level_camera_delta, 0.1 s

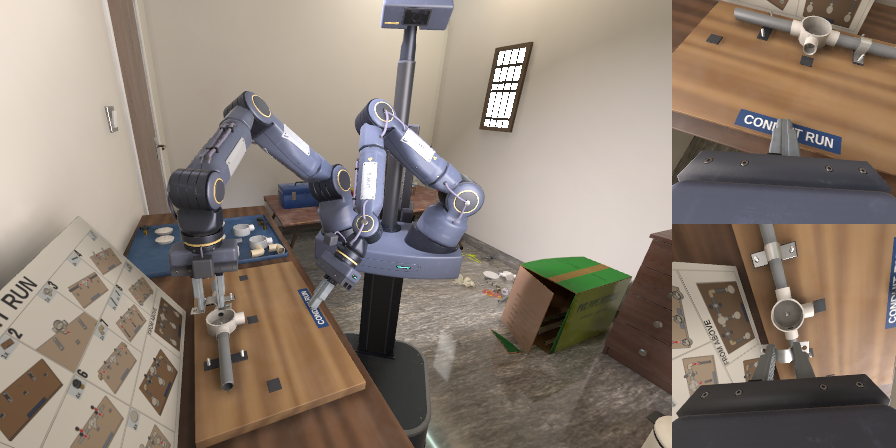R -229 363 494, -1 100 0, 96 1 27, 24. L -35 442 609, -56 73 -39, -58 -1 82, 0. Base. Camera 478, 1 36 93, 100 -4 0

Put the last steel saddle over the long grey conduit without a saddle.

R530507463500488500476 L508517504503500495501 B500500500
